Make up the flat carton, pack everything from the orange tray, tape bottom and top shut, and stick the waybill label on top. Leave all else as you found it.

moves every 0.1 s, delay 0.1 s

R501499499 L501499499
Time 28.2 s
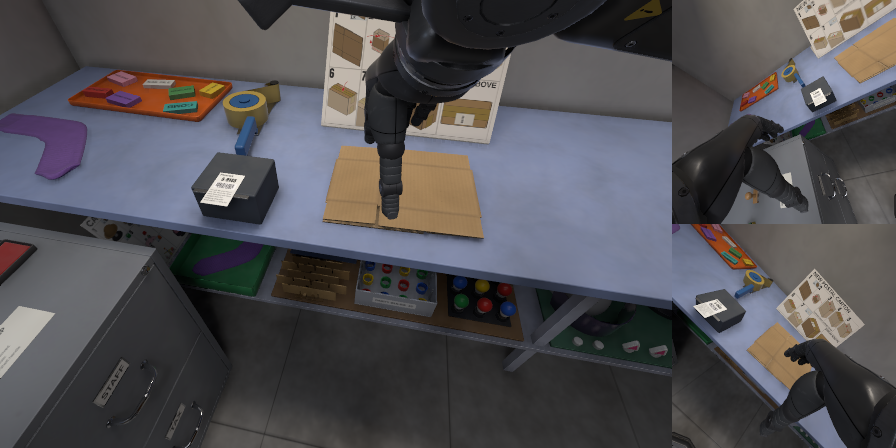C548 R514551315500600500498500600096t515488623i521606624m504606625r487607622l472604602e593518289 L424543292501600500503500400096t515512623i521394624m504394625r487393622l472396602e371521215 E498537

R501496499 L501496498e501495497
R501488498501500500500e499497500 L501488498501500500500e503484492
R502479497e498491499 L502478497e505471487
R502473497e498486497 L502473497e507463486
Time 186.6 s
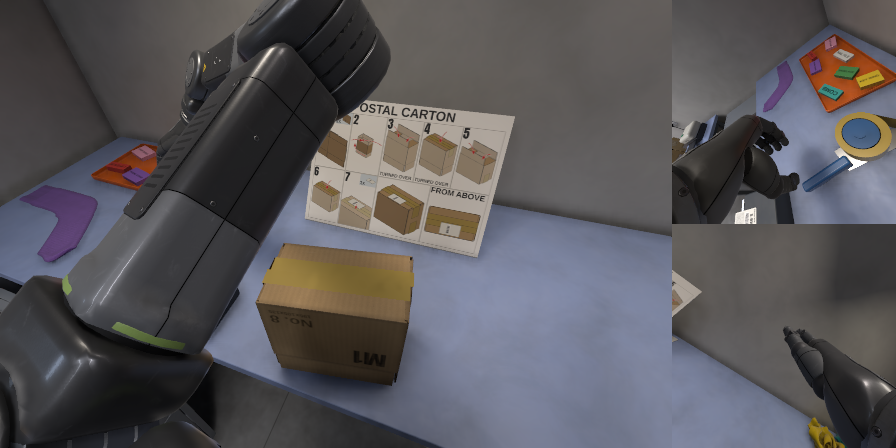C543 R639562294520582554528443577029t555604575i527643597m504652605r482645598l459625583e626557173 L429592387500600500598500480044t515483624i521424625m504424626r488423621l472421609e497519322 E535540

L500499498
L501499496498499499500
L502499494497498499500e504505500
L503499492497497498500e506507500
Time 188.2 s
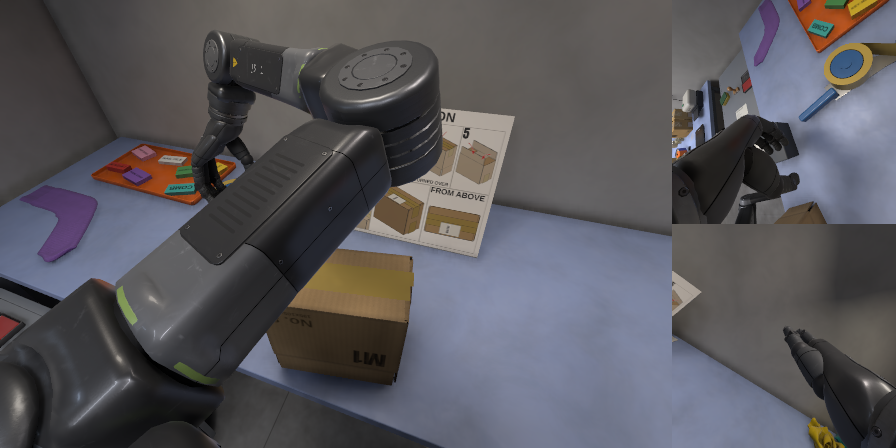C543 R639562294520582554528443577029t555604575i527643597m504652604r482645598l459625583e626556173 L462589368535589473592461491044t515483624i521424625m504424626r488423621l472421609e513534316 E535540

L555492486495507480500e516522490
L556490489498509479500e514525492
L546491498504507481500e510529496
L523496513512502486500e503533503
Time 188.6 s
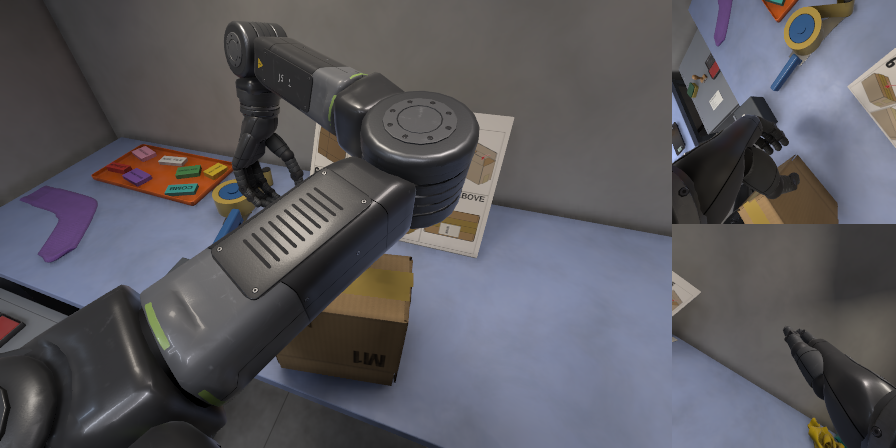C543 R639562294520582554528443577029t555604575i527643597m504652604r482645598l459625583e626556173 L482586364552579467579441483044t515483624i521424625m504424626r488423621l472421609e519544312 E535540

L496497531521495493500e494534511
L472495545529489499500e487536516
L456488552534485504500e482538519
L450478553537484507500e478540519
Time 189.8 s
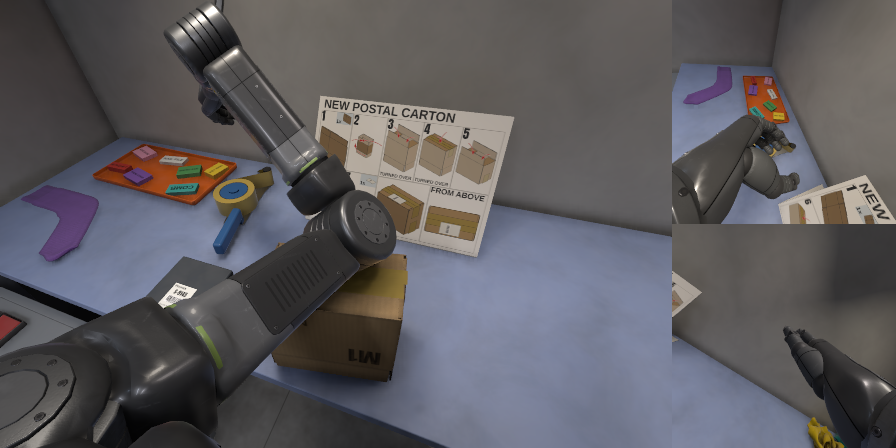C543 R639562294520582554528442577030t555604575i527643597m504653603r482645598l459625583e627556174 L459561404543567560589480459044t515483624i521424625m504424626r488423621l472421609e504576325 E535540

Rm500502497
Rm500500499
Rm500499501 L500500501
Le504495498
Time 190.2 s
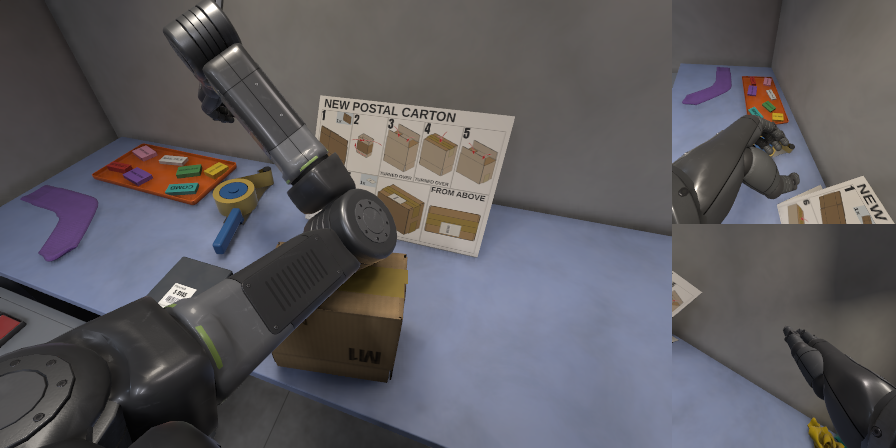C543 R639561294520582554528442577030t555604575i527643597m504654601r482645598l459625583e627556173 L459561404543567561589480459044t515483624i521424625m504424626r488423621l472421609e504575325 E535540

Le507491497
L500501501e508490497
hold
hold
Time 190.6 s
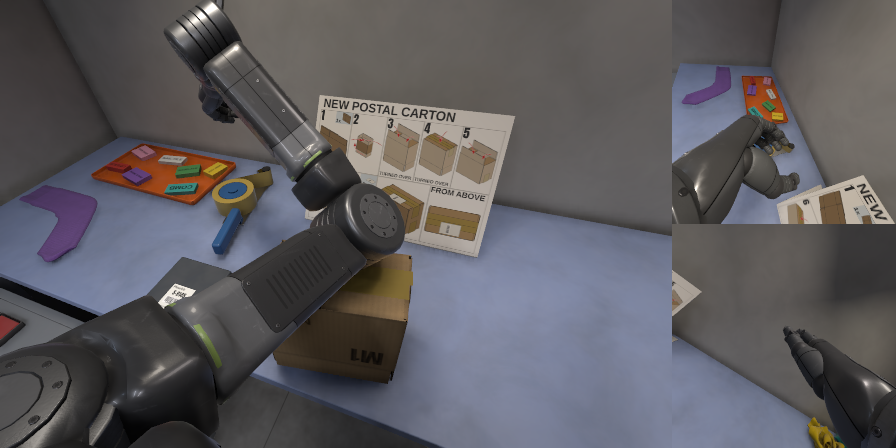C543 R639562294520582554528443577030t555604575i527643597m504653602r482645598l459625583e626556173 L459561404543567560589480459044t515483624i521424625m504424626r488423621l472421609e506572323 E535540

hold
hold
L499499500
R499494500e500500501 L499494499e499495499
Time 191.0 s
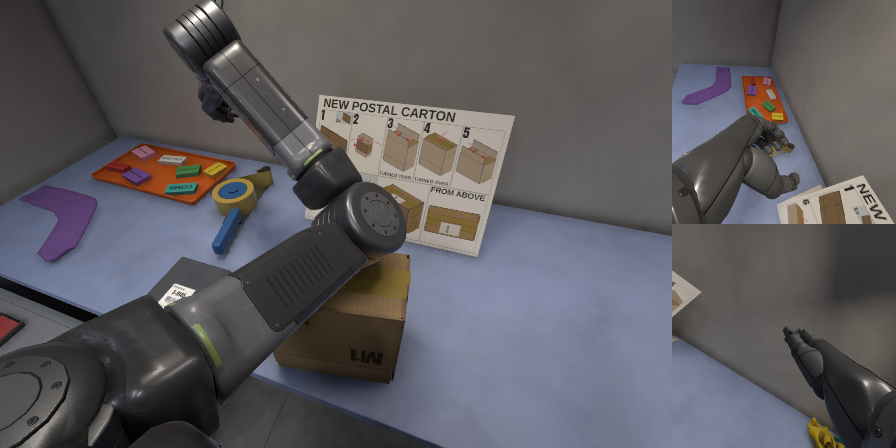C543 R639561294520582554528443577030t555604575i527643597m504653602r482645598l459625583e626556173 L459561404543567560589480459044t515483624i521424625m504424626r488423621l472421609e506572323 E535540

R498485499e499498502 L498486499e498487498
R498476498e499493503 L497477498e497478497
R498472498e499490505 L498472499e497474497
R498471500e499489506 L499472499e497474497
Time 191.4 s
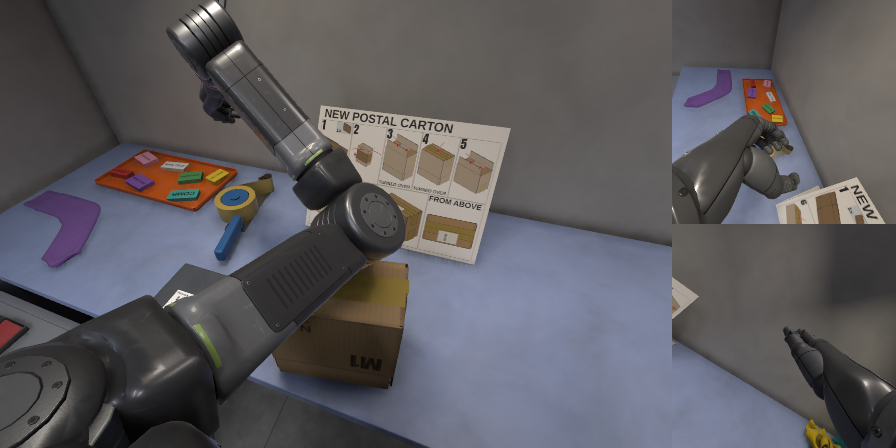C542 R640560295520582554528442577030t555604575i527643597m504653602r482645598l459625583e627561176 L461560406543567561589480459044t515483624i521424625m504424626r488423621l472421609e506571325 E535540

R499476501e499487504 L499477500e497477496
R499477501e498486504 L499478501e498477496
R499478500e498486503 L499478501e498477496
R499478500e498488504 L499478500e498478497
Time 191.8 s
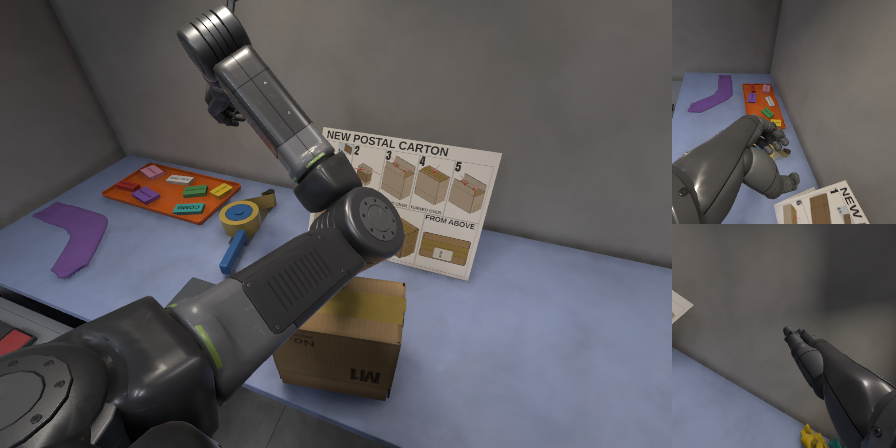C541 R642561298520582554528443577030t555604575i527643597m504653602r482645598l459625583e629565181 L463560409543567560589480459044t515483624i521424625m504424626r488423621l472421609e507572326 E535540

R499481500e498489503 L499482499e499481496
R499488500e498494503 L499488500e499487496
Re498502503
hold
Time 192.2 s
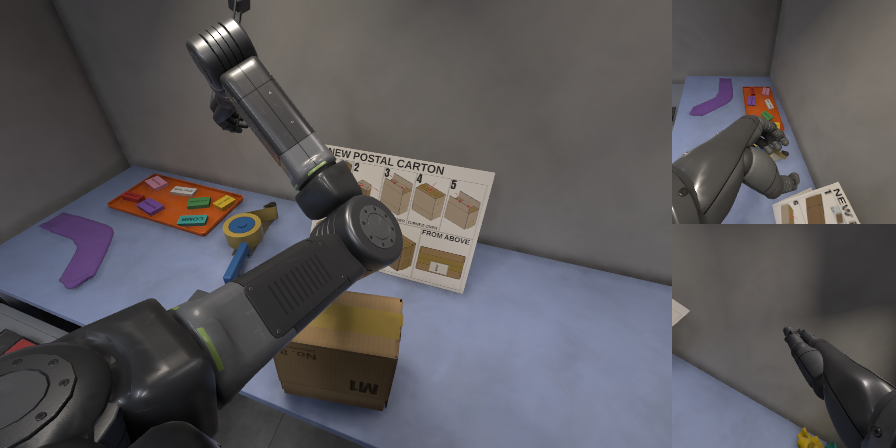C540 R643564300520582554528443577030t555604575i527643597m504653602r482645598l459625583e629571183 L464563411543567560589480459044t515483624i521424625m504424626r488423621l472421609e508574326 E535540

hold
hold
hold
hold
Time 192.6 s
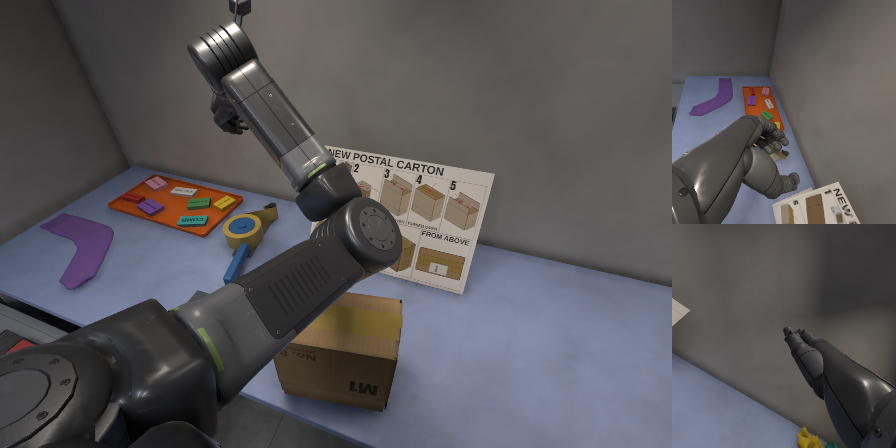C540 R643563300520582554528443577030t555604575i527643597m504653602r482645598l459625583e629571184 L464563410543567560589480459044t515483624i521424625m504424626r488423621l472421609e508574326 E535540

B500501506
B498503518
B497506532
B496508544
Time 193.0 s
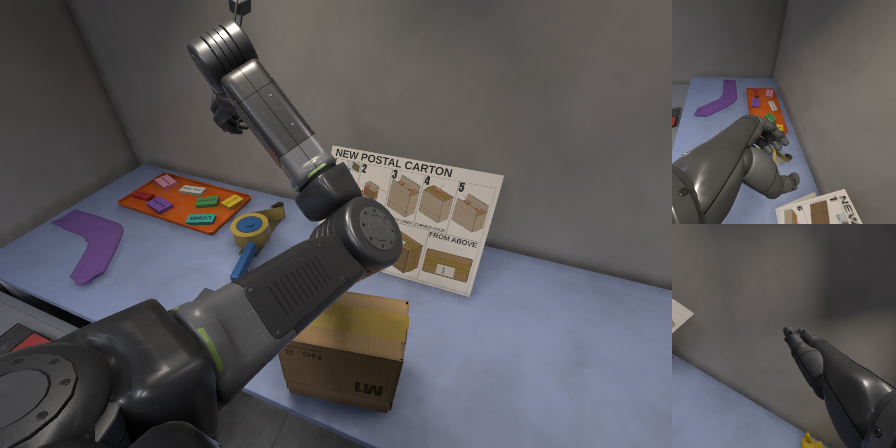C540 R643564300519582554528443577030t555604575i527643597m504653602r482645598l459625583e628571184 L463563411543567560589480459044t515483624i521424625m504424626r488423621l472421609e507574326 E535540

B495510554
B494512562
B493513569
B492513573
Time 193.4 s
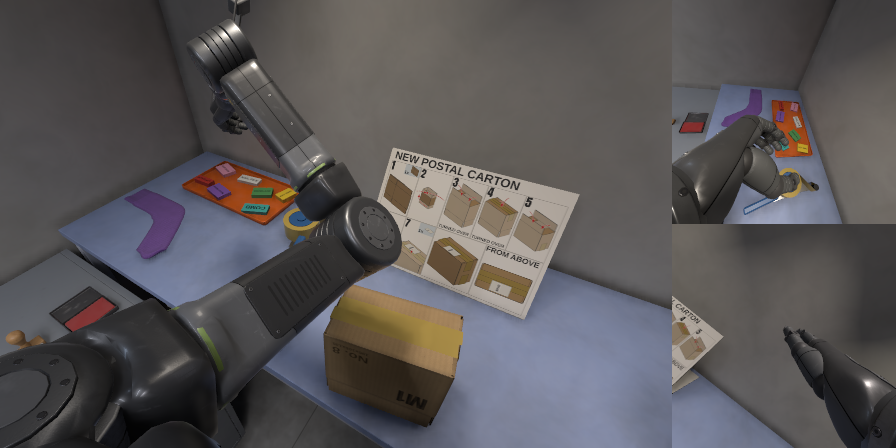C541 R643563300520582554528443577030t555604575i527643597m504653602r482645598l459625583e628571183 L463563410543567560589480459044t515483624i521424625m504424626r488423621l472421609e507574326 E535540

B492513574
B493513571
B494512567
B494511559
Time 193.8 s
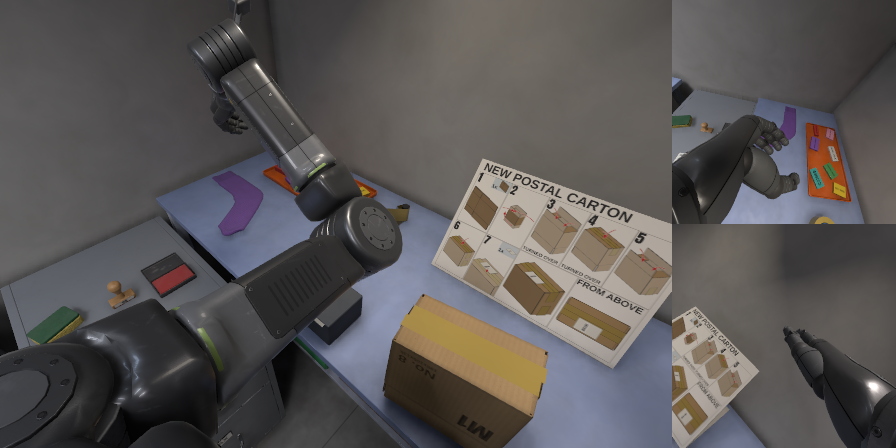C541 R643563300520582554528443577030t555604575i527643597m504653602r482645598l459625583e629571180 L464563410543567560589480459044t515483624i521424625m504424626r488423621l472421609e511574325 E535540

B495509550
B497507539
B498505527
B499503513
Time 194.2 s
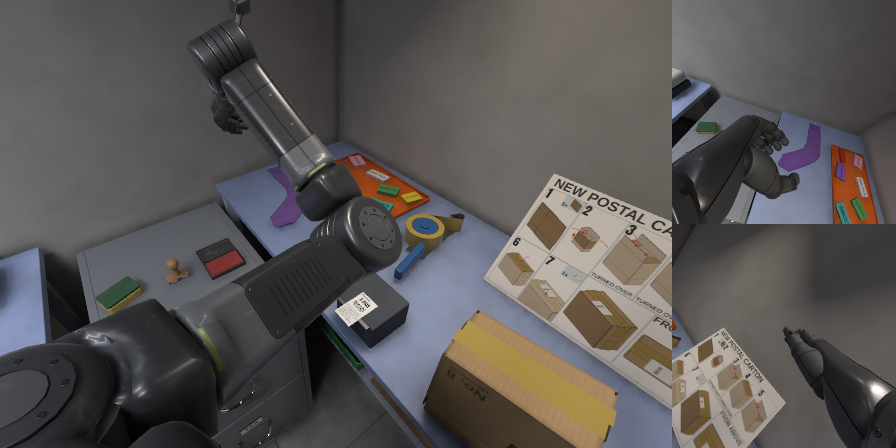C541 R643563300520582554528443577030t555604575i527643597m504653602r482645598l459625583e629571183 L464563410543567560589480459044t515483624i521424625m504424626r488423621l472421609e508574326 E535540

hold
hold
hold
hold
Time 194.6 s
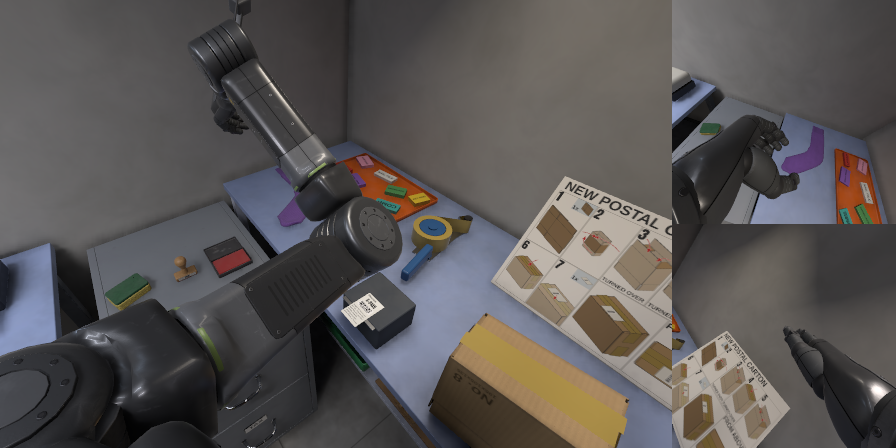C540 R643564300520582554528443577030t555604575i527643597m504653602r482645598l459625583e628571184 L464563410543567560589480459044t515483624i521424625m504424626r488423621l472421609e507574326 E535540

hold
hold
L498499500
L498496500501500499500
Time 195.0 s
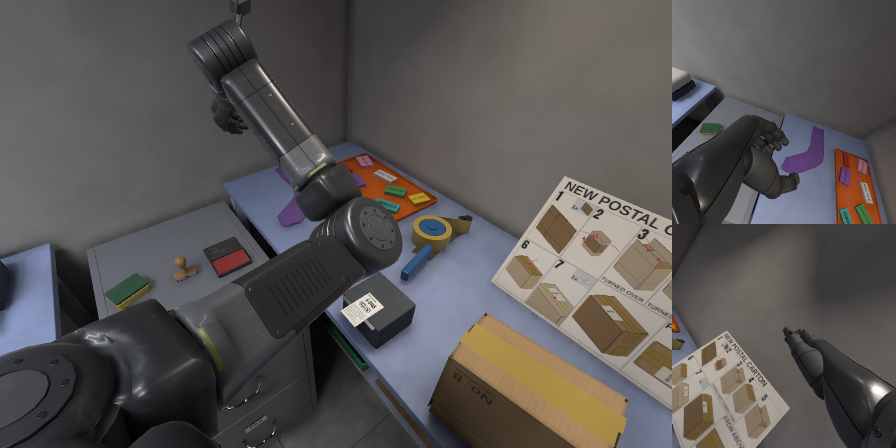C540 R643563300520582554528443577030t555604575i527643597m504653602r482645598l459625583e629571184 L464563410543567560589480459044t515483624i521424625m504424626r488423621l472421609e508574326 E535540

L496491501503500499500e496500503
L494486502505501499500e491503506
L493481503507502498500e487504508
L492475503509502498500e484504510
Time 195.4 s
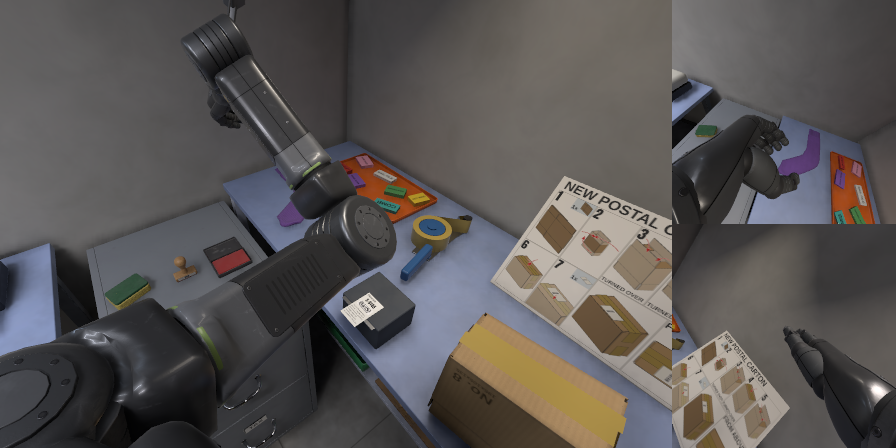C540 R643564300520582554528443577030t555604575i527643597m504653602r482645598l459625583e628571184 L462558412545563564588481457044t515483624i521424625m504424626r488423621l472421609e504574328 E535540

L491470502510503497500e482503511
L491465500512504498500e479504512
L493461499513505499500e475504513
L496458497514507500500e471505514
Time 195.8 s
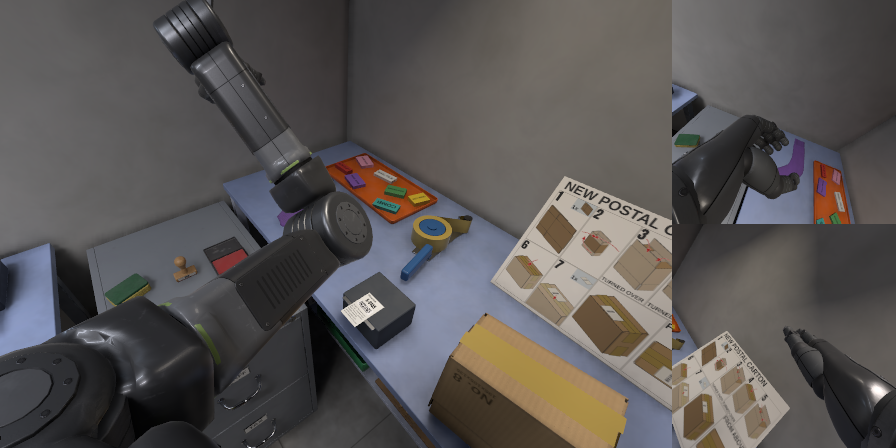C540 R643563300520582554528443577030t555604575i527643597m504653602r482645598l459625583e629571184 L460542412550549571585487448044t515483624i521424625m504424626r488423621l472421609e496576333 E535540

L499457494514509501500e467504514
L503456490514511503500e463503514
L508458486513513505500e460502513
L514462483511516507500e457502512
